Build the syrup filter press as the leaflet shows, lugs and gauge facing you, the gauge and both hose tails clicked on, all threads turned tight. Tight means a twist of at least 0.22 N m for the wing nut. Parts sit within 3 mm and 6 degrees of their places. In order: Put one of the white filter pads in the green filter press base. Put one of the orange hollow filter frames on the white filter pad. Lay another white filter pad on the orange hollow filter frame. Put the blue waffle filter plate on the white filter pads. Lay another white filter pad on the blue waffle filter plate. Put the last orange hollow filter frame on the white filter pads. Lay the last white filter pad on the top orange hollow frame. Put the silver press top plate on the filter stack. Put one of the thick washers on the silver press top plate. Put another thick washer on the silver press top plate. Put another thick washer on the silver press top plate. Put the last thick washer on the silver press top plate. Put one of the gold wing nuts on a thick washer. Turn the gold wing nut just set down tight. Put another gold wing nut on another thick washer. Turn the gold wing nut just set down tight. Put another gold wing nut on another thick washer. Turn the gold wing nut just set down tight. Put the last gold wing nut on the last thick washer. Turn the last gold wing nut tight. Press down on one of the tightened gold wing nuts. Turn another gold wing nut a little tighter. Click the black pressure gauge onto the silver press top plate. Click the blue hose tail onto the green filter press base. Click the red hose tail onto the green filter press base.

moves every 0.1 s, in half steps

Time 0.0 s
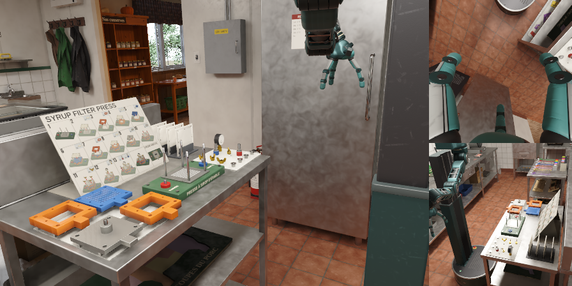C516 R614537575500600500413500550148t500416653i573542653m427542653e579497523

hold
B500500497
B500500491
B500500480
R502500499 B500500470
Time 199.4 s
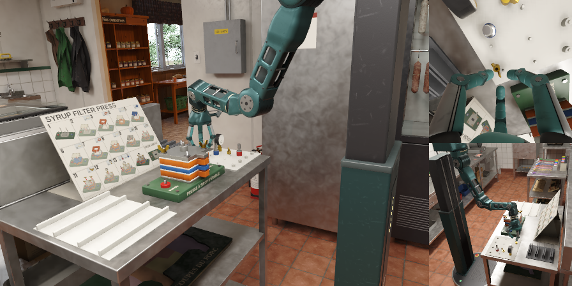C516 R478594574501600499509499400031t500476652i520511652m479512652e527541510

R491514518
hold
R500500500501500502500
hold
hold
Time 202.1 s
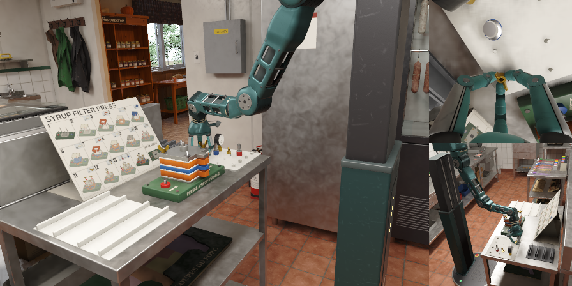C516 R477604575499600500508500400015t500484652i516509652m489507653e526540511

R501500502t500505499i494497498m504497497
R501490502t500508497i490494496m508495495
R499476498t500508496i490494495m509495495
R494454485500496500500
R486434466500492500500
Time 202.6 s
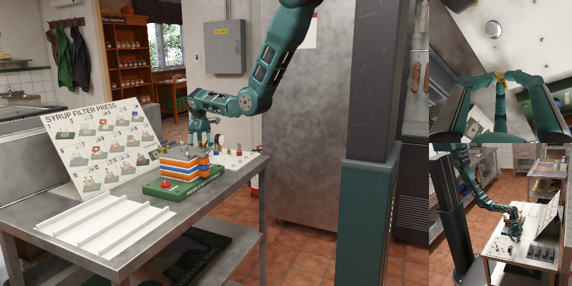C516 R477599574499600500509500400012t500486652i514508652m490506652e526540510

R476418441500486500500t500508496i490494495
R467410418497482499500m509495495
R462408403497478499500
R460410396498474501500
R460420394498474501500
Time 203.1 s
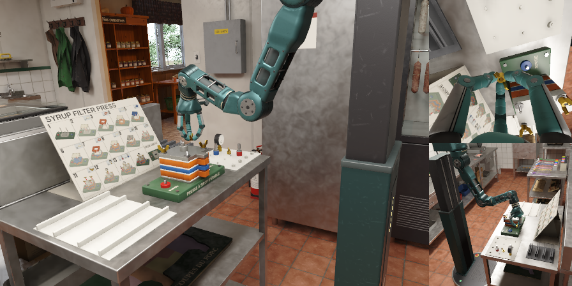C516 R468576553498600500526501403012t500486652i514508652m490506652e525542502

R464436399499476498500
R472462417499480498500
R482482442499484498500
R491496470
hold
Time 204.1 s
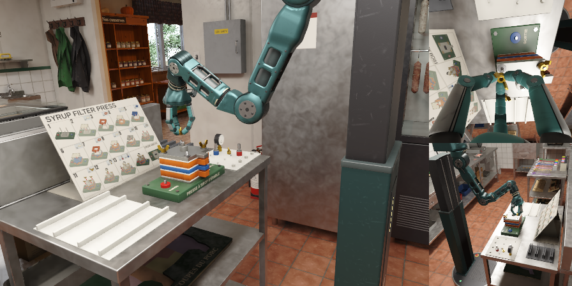C516 R462567534500600500541500409012t500486652i514508652m490506652e523543496

R501512497502500496500
R499512498502500496500
R500512500
R500510500
R500510500
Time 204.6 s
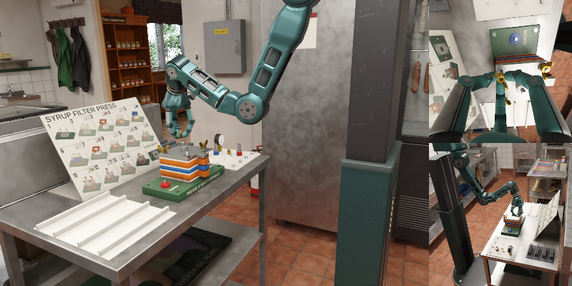C516 R462571534502600501541500409012t500486652i514508652m490506652e523543495

R500510500
R500510500
R500512500
R500512500
R500510500
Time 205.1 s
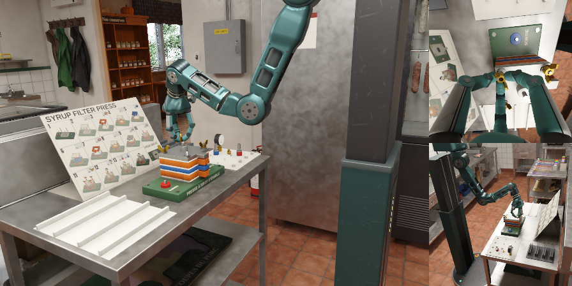C516 R462573534502600501541500409012t500486652i514508652m490506652e524543495

R500510500
R500510500
R500508500
hold
hold
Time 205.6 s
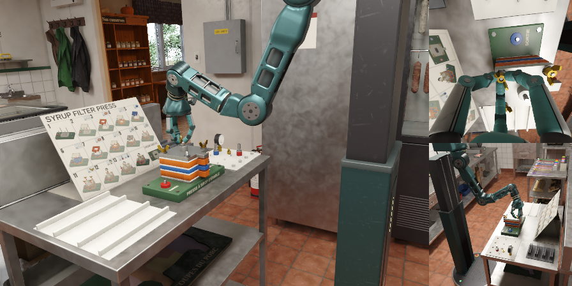C516 R462575534502600502541501409012t500486652i514508652m490506652e525543495

R500502500t500505498i494497497m504497498
R500500500t500501500i499500500m501500500
Rt500499500i501500500m499500500
R500500500t500498500i501501500m499501500
R503498501498500501500t500498500i501501500m498501500
R503496501t500497500i502501500m497501500
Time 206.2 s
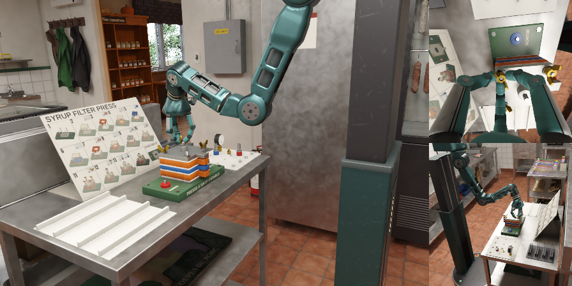C516 R462575533502600501541500409016t500484652i516509652m488507652e525544495

R497496499499500503500t500491500i507504500m491505500
R488498496499500503500t500484499i512507500m487508500
R482500495t500481499i515509500m483510500
R479500495498500501500t500483500i516509500m482510500
R477498494t500484500i517510500m483510500
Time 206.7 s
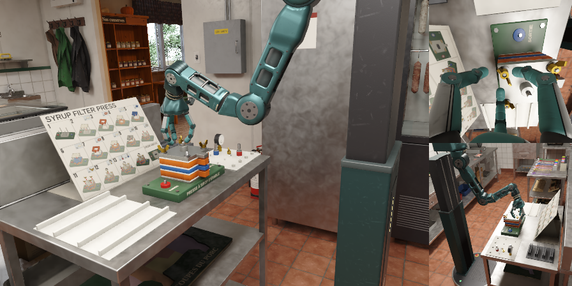C516 R459574533500600500541500409054t500463652i531518652m471517652e523543495

R474500494t500484501i517510500m483510500
R477500494t500488500i512507500
R478500496i505503500
R478500500t500497500
R480504502m498501500
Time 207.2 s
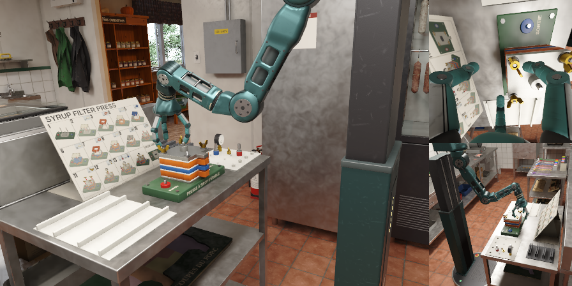C516 R453575532500600500541500409089t500447652i547527653m455526652e518541495

R487502502
hold
hold
hold
R486502490i497498500
R474502487
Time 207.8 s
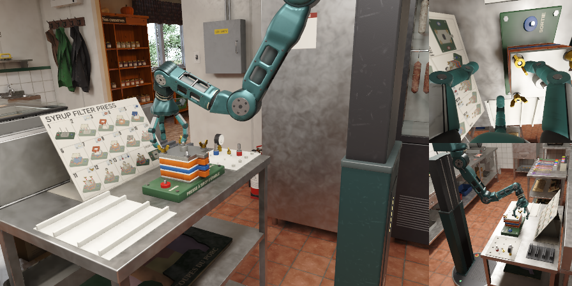C516 R451575531500600500540500409092t500446653i549528653m454527652e517540495

R461500503
R461500527i495497500
R480500548i494497500
R507500556
R535500544i495497500
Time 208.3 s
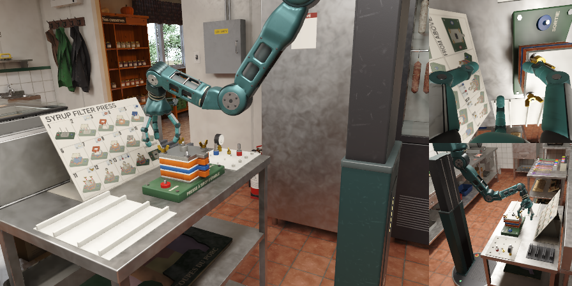C516 R445575538500600500540500408090t500446653i545526652m454527652e511536499

R551502521
R550506485i501501500
R535504456i503502500
R508504441i505503500
R478504440i506503500
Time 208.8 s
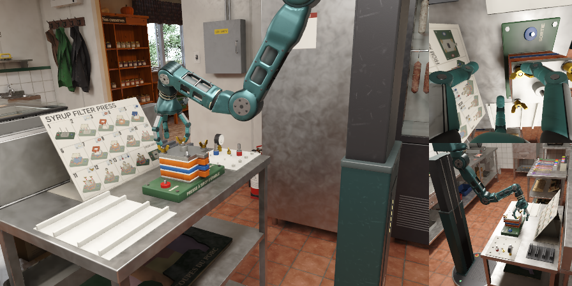C516 R454575535500600500541500409090t500446653i546527652m454527652e518541496

R456500465
R449500494500500500500
R460502530
R482502554i496497500
R512500560i495497500
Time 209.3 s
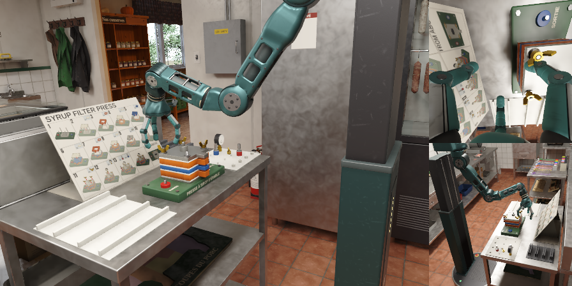C516 R444576535500600500541500409093t500446653i549528652m454527652e511536498

R536500545i495497500
R550502516
R550504485
R534504457
R509504443i504502500
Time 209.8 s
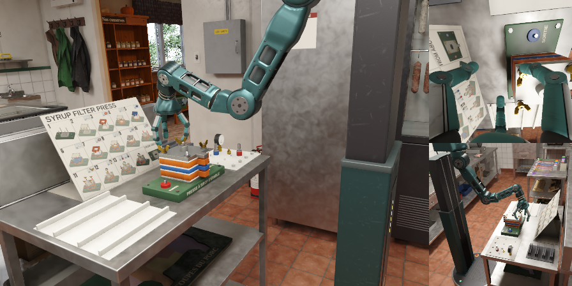C516 R453575538500600501541501409087t500446653i542524652m454527652e518540498

R478502444i504502500
R458500464
R449500497
R456502528
R483500553i495497501
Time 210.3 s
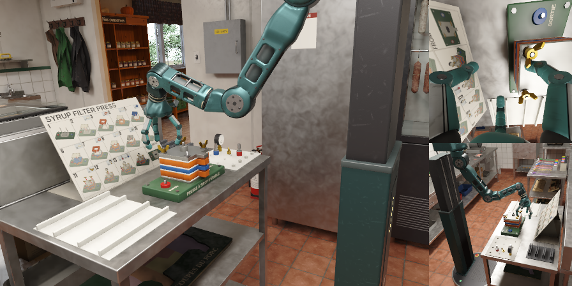C516 R445576532500600500541500409093t500446653i550529652m454527652e512537497

R511500558
R535500544i495497501
R550502519i497498500
R549506483
R535504456i502501500
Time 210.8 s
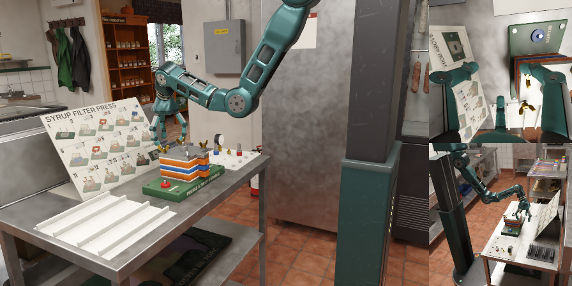C516 R452575540500600500541500409087t500446653i541524653m454527652e516539499

R507502444i504502500
R479502442i504503500
R456500465
R449502494
R459502529
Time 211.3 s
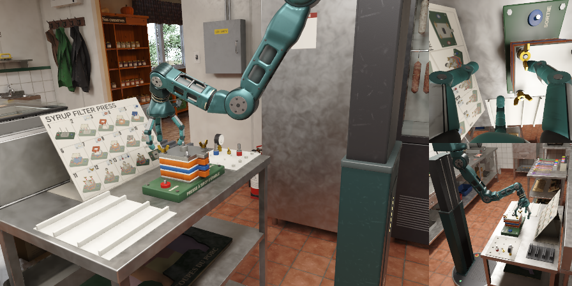C516 R447576530500600500541500409093t500446653i550529653m454527652e514538496

R482500554i496497500
R511500558i495497499
R536500545
R550502516i497498500
R549504483
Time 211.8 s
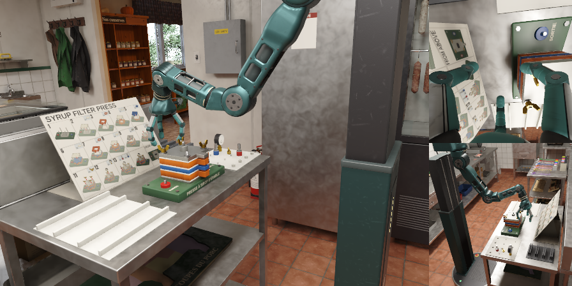C516 R449576540500600500541500409087t500447653i542524652m454527652e515538500

R535502459i502501501
R514500449i504502500
R477498453i505503500
R454494469
R481496486
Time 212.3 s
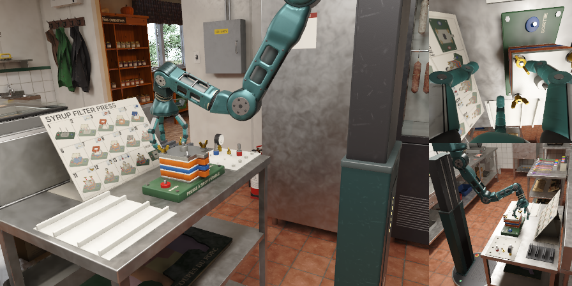C516 R450575532500600500541500409094t500446653i551530652m454527652e516539496

R520498501i495497500
R532500507i494496500
Ri497498500
Ri499499500
hold
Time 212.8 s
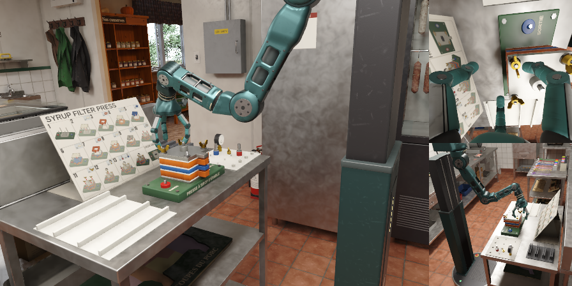C516 R453575532500600500541500409090t500447653i546526652m454527652e519541495

hold
hold
hold
R500500500
hold
